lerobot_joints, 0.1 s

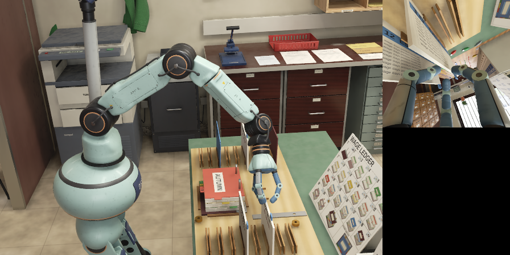R joints 13 46 87 -56 48 89, 553 -289 178, 0 -64 -77, 49 -67 56, 25, tips 0 -21 147, 17 10 146, -18 10 146. Torso joints 321. Base. Camera 309 -1528 1058, 1 90 -44, 100 -4 -5
{"j1.pos": 12.8, "j2.pos": 46.5, "j3.pos": 87.3, "j4.pos": -55.8, "j5.pos": 48.2, "j6.pos": 88.8, "grip.pos": 18, "thumb_x.pos": 0.0, "thumb_y.pos": -21.0, "thumb_z.pos": 146.6, "index_x.pos": 17.4, "index_y.pos": 10.3, "index_z.pos": 146.4, "middle_x.pos": -17.5, "middle_y.pos": 10.3, "middle_z.pos": 146.5, "t1.pos": 321.3, "forward.pos": 0.0, "left.pos": 0.0, "turn_left.pos": 0.0}

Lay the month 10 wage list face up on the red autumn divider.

{"j1.pos": 12.8, "j2.pos": 48.0, "j3.pos": 87.1, "j4.pos": -56.8, "j5.pos": 47.4, "j6.pos": 90.4, "grip.pos": 17, "thumb_x.pos": 0.0, "thumb_y.pos": -20.1, "thumb_z.pos": 146.4, "index_x.pos": 17.2, "index_y.pos": 10.2, "index_z.pos": 146.3, "middle_x.pos": -16.6, "middle_y.pos": 10.3, "middle_z.pos": 146.5, "t1.pos": 321.3, "forward.pos": -0.1, "left.pos": -0.1, "turn_left.pos": 0.0}
